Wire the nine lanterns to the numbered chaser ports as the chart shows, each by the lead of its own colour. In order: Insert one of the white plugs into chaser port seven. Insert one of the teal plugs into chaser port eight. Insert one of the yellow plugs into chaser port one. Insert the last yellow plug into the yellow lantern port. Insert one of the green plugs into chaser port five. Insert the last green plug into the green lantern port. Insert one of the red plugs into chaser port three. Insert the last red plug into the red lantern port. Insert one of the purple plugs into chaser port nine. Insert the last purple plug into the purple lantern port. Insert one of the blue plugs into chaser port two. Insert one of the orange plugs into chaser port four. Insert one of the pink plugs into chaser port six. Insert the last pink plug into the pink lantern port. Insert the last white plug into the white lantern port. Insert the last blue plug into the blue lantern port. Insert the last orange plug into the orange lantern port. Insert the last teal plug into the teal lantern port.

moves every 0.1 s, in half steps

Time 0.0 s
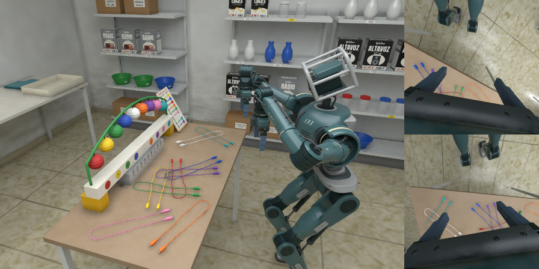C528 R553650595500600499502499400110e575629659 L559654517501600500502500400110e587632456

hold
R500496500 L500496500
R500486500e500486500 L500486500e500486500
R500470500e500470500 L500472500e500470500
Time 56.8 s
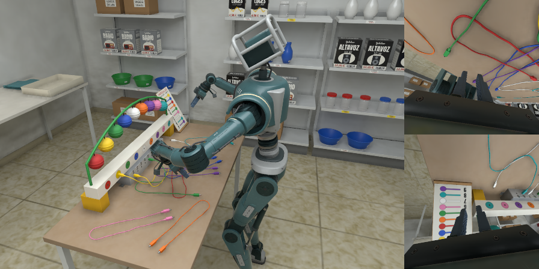C528 R480677688443582496507500400022e579665690 L481708532554582519467500594022e492639463

L549510436498566501500
L542508442498552501500
L535508453500536500500
L526506469500518500500
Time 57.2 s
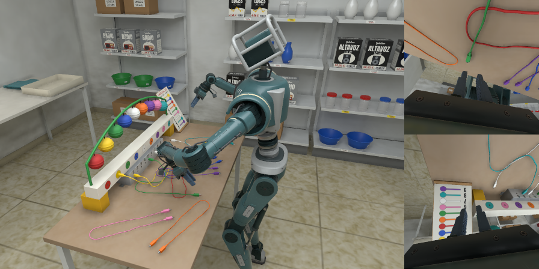C528 R480677688443582496507500400022e579665690 L490710520557582497506499600022e494638461

L513504483
hold
L501500497500500500500
hold
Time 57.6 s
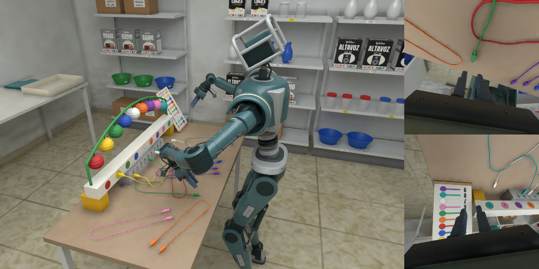C528 R480677688443582496507500400022e579665690 L492711517557582496508500600022e496638460

hold
L500520500
L502542499
L502558499
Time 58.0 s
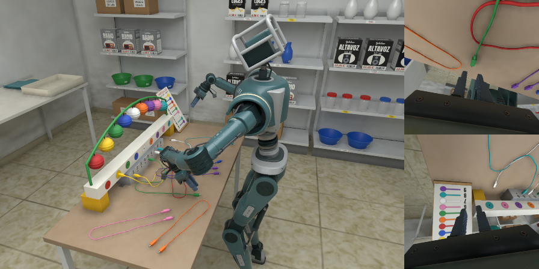C528 R480677688443582496507500400022e579665690 L492716517557582496508500600022e495639460

L503558501500498500500
L503544501
L500526500500500500478
hold
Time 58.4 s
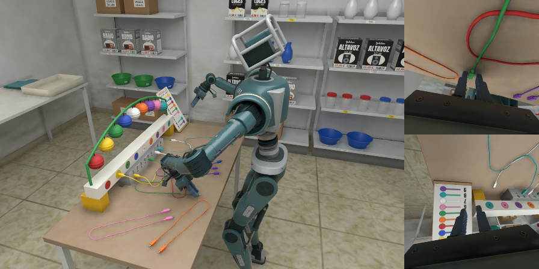C528 R480677688443582496507500400022e579665690 L492724517558582496507500600015e494644463

hold
L500500500
L498498501
L496488501
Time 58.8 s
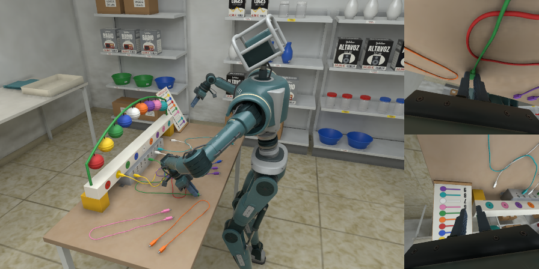C528 R480677688443582496507500400022e579665690 L492724517557582496507500600011e494644463

L492472502500496500500
L485454507500482500500
L476440510500466500500
L465440515500450500500
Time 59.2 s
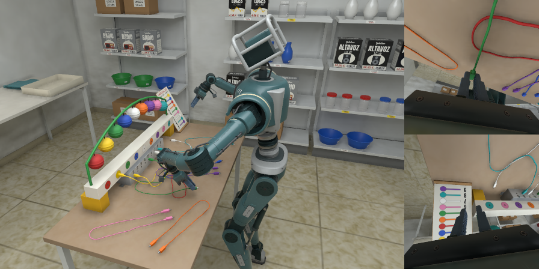C528 R480677688443582496507500400022e579665690 L488714519557582506490500599011e496640460

L456446519500436500500
L450458520502426499500
L444464522502424499500e520476479
L446472522500424500500e519476481
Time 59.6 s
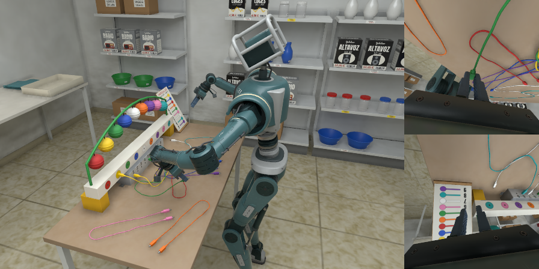C528 R480677688443582496507500400022e579666690 L477705524546582534441500581011e500635455

L444474522500422500500
L446476522502422499500
L447476519502424499500
L447476519500424500500
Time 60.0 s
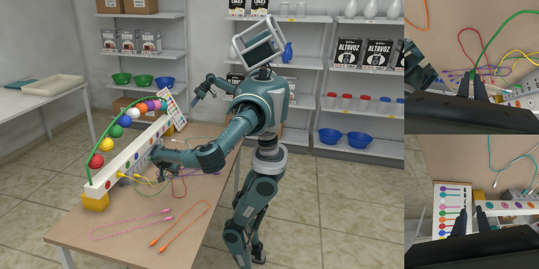C528 R480677688443582496507500400022e579666690 L466700528521582553407500536011e506631451

L447478517500422500500
L447478517500422500500
L446478515500422500500
L446478515500422500500
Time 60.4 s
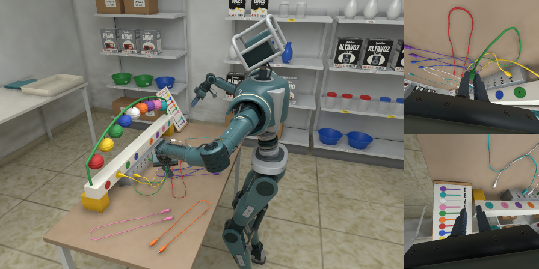C528 R480677688443582496507500400022e579666690 L454696531489582556402500480011e509628449

L446478515500424500500
L446480515500428500500
L444482514500428500500
L440486515500426500500e458512526
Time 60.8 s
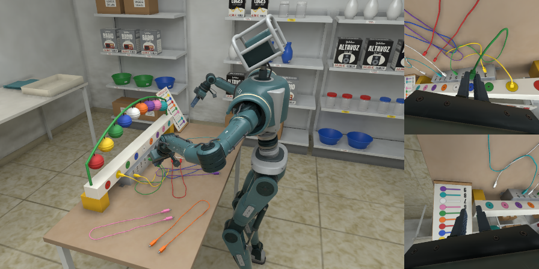C528 R480677688443582496507500400022e579666690 L443692535463582543425500434011e506629450

L432490516503424501500
L426496520501428502500
L425508520500436500500
L426520520500454500500
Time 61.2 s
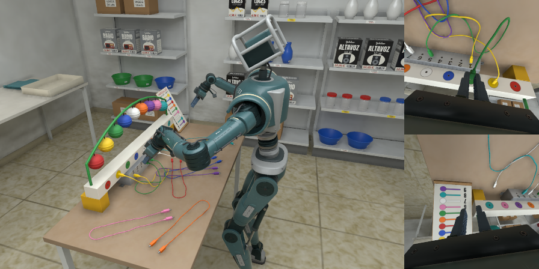C528 R480677688443582496507500400022e579666690 L428692539447582521464500407011e494635461

L433530520500476500500
L444530516
L458528512500498500500
L473520509
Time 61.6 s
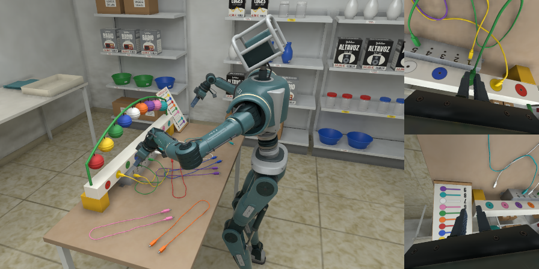C528 R480677688443582496507500400022e579666690 L417698542445582517470500405011e487640470

L483512506
L492506502
L498502501
hold
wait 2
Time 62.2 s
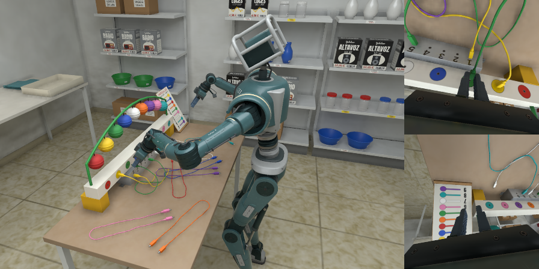C528 R480677688443582496507500400022e579666690 L415699543445582517470500405011e485641472

L490504503
L481508506
L477506507
L481502506
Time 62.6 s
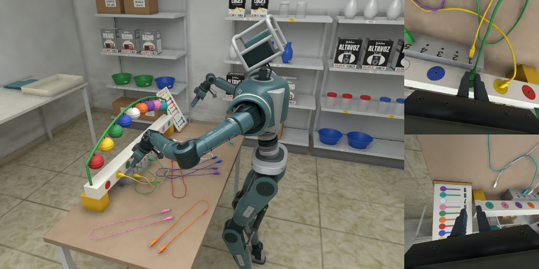C528 R480677688443582496507500400022e579666690 L412700544446582517470500405011e484642474

L483500506
L483500506
L481500506
L479500507
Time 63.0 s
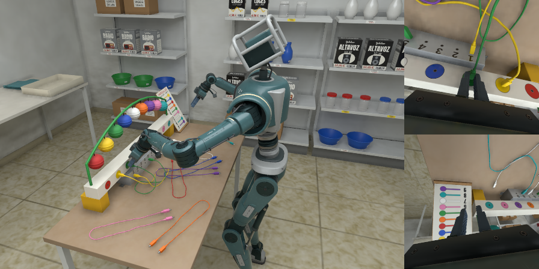C528 R480677688443582496507500400022e579666690 L409700544446583517470499405011e483642476

L479500507
hold
L494500502
L504500499
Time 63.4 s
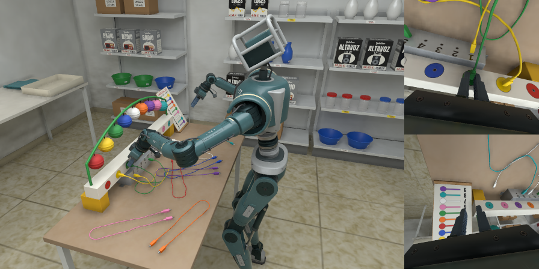C528 R480677688443582496507500400022e579666690 L409700545446583517470499405011e482642477

hold
L504500501
hold
hold
L504500501502502499514
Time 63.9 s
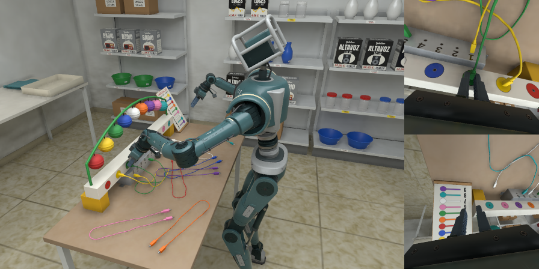C528 R480677688443582496507500400022e579666690 L409700545445582517470499405011e483642476

L504500501502502499511
L502500499500500500500
hold
L506494498
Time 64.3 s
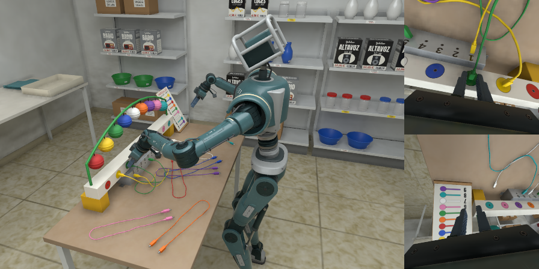C528 R480677688443582496507500400022e579666690 L409700545445582517469500405022e483642476

L515482495e504484486
L530464495500502500500
L547448495500506500500
L563448513500516500500
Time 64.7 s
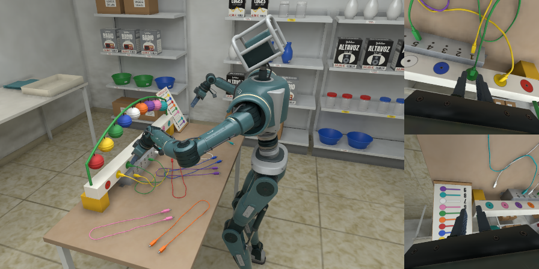C528 R480677688443582496507500400022e579666690 L414695544446582518468500405022e485638471

L572462540500530500500
L571488565500544500500
L564512582500552500500
L561530592499558498500
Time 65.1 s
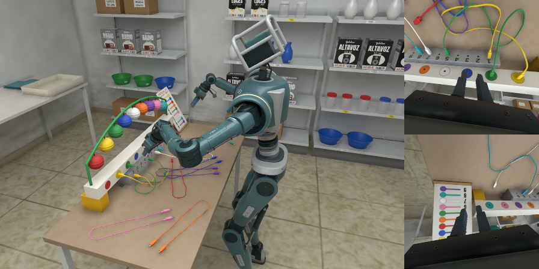C528 R480677688443582496507500400022e579666690 L430690556453582533442500418022e486638469

L559540590499562498500e481514531
L556544589500564500500e478512536
L555548587500564500500
L555550585500560500500
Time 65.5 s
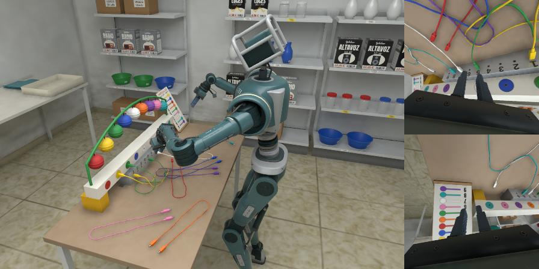C528 R480677688443582496507500400022e579666690 L442699575473582550412500452022e482641477

L556550583500556500500
L549544574500544500500
L541538562500532500500
L529526545500518500500
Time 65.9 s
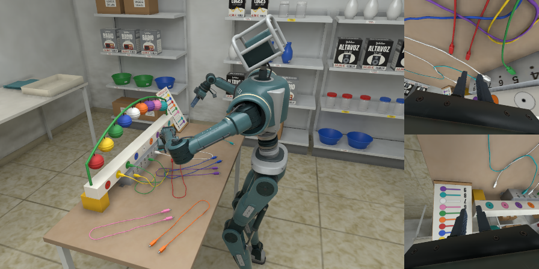C528 R480677688443582496507500400022e579666690 L452708590491582556401500484022e477647489

L519516525500508500500
L510508511
hold
hold
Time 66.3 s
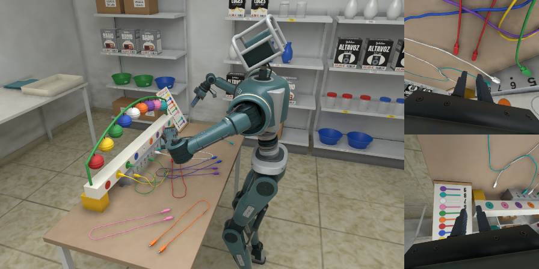C528 R480677688443582496507500400022e579666690 L455710594493582557401500487022e477648492

hold
L499520498500498500500
L501542497e504514505
L501558497500498500500e506520506
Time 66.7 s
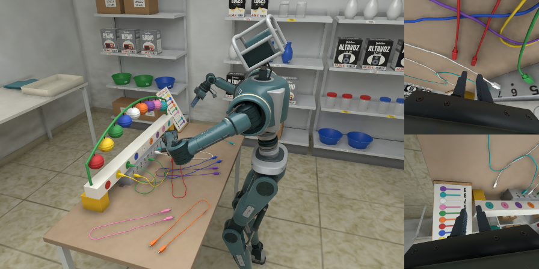C528 R480677688443582496507500400022e579666690 L455716594492582557401500486022e477650493

L499558498501496502500e507522508
L501544497
L500524500500500500478
L500510500
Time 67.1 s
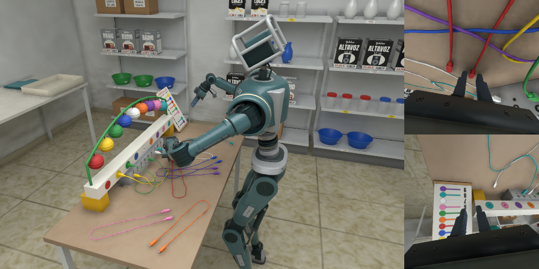C528 R480677688443582496507500400022e579666690 L455724593491582557401500485017e479654494

hold
L500500500
L499498498
L497488497
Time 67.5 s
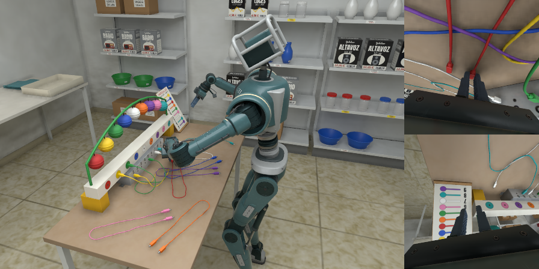C528 R480677688443582496507500400022e579666690 L455724593492582557401500485011e479654494

L494472496500498500500
L489452487500490500500
L486438477500480500500
L481430462500466500500
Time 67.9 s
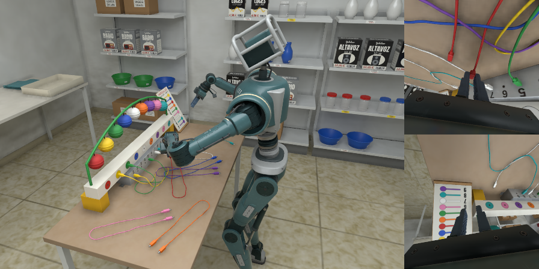C528 R480677688443582496507500400022e579666690 L453713590486582556403500475011e478650490

L476430451500452500500
L472436438500442500500
L472442431502438499500
L469448424502434499500
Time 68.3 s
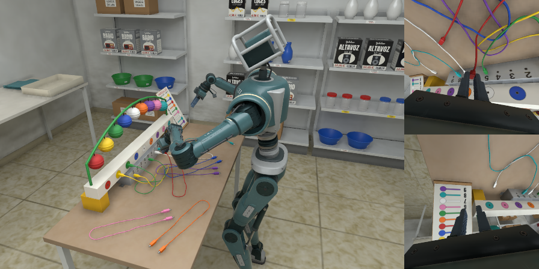C528 R480677688443582496507500400022e579666690 L447700576464582545422500438011e482646480

L468460422500434500500
L467490424500436500500
L470522434500440500500e510512493
L468554454500448500500e503522510
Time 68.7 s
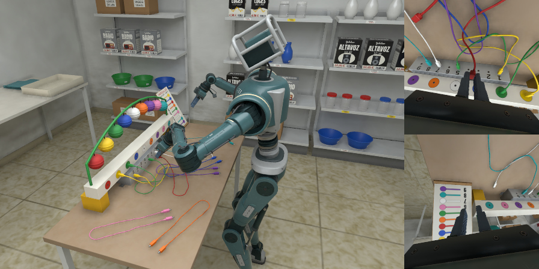C528 R480677688443582496507500400022e579666690 L441699563449582527452500412011e485646475

L464568478500462500500
L457566497500478500500
L452552509
L458536512500498500500
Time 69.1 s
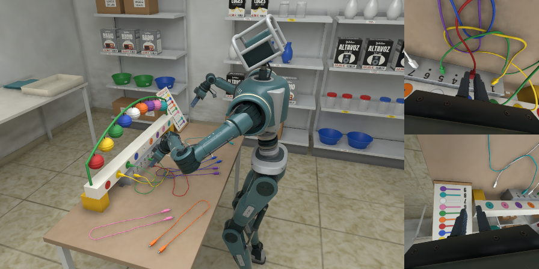C528 R480677688443582496507500400022e579665690 L431712561445582517470500405011e484652481

L468526510
L477516507
L487508506
L494502502
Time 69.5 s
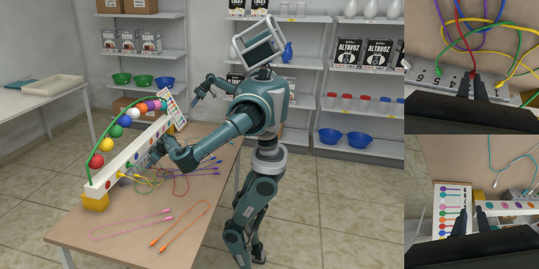C528 R480677688443582496507500400022e579666690 L427716562445582517470500405011e483654485

hold
hold
hold
L490502503502500508500
L483504506504502513500
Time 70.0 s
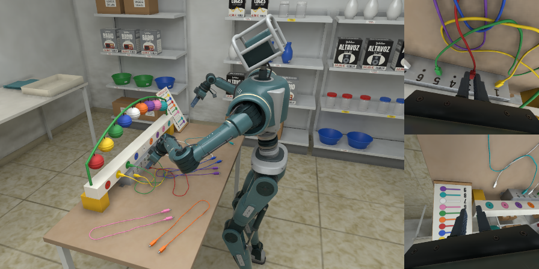C528 R480677688443582496507500400022e579666690 L426716563444581518470500405011e483654485

L482504508
L483502506
L483500506
L483500506
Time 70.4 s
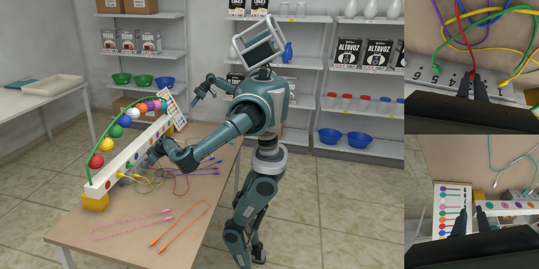C528 R480677688443582496507500400022e579665690 L423716564441578519469500405011e483655486

L479500507
L477500507
L477500507
L485500505
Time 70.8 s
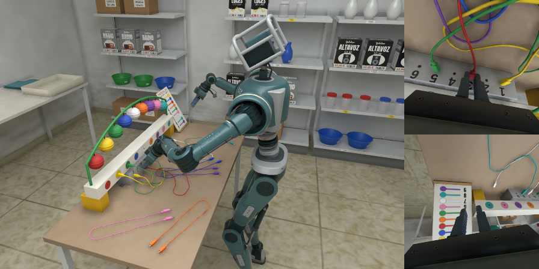C528 R480677688443582496507500400022e579665690 L421716564442579519469500405011e482655488

L492500502
L502500499
Le500496494
L502500499501500502500
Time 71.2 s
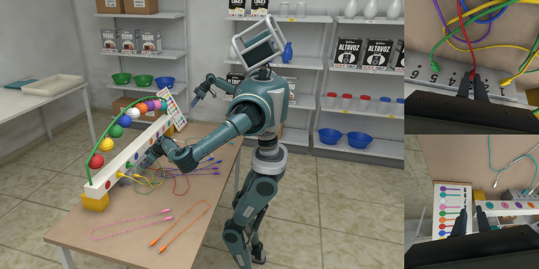C528 R480677688443582496507500400022e579666690 L421716564441578519469500405011e482655487

hold
hold
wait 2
L502498499500500500514
L502498499500500500511
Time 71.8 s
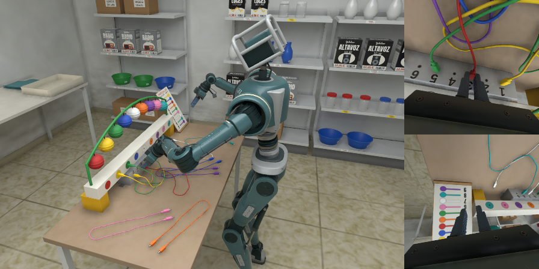C528 R480677688443582496507500400022e579666690 L421716564440578519469500405011e482655487

hold
L500500500
L504496499
L513484496
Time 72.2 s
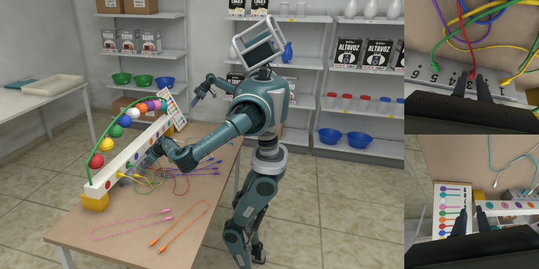C528 R480677688443582496507500400022e579666690 L421716564440578519469500405022e482655487

L527464491500502500500
L539446490500504500500
L548430493499514498500
L552424500499528498500
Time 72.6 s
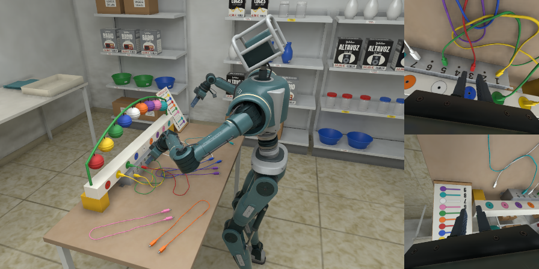C528 R480677688443582496507500400022e579666690 L429705563442578522465500406022e484651480

L554430516499542498500e505454463
L558452538497554497500e499460477
L563482553497560497500
L568512562497564497500
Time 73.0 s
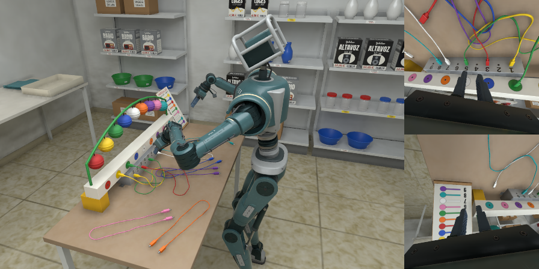C528 R480677688443582496507500400022e579666690 L441695569454579540434500425022e484643475

L568534562497564497500
L569544564497566497500
L568546562497562499500
L568542562497556499500
